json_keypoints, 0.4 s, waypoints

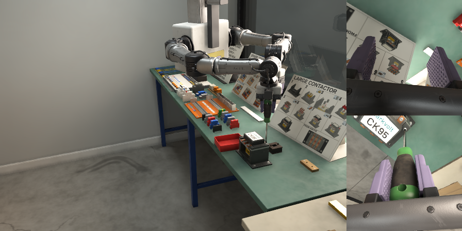R 696 -269 255, 0 0 -100, 82 57 0, 31. L 579 -90 261, 1 -5 -100, -99 -13 0, 75. Base. Camera 1408 -1256 763, -74 53 -40, 61 79 -7
{"right": {"points": [696.3, -269.7, 375.3, 674.9, -284.0, 255.3, 717.0, -254.5, 255.3]}, "left": {"points": [578.5, -83.9, 380.4, 532.1, -96.2, 260.5, 626.7, -83.5, 260.6]}, "base": [0.0, 0.0, 0.000]}

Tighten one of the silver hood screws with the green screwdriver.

{"right": {"points": [699.4, -268.4, 372.2, 690.3, -265.4, 252.2, 709.0, -272.4, 252.3]}, "left": {"points": [578.0, -84.3, 380.5, 531.6, -96.6, 260.6, 626.1, -83.9, 260.6]}}
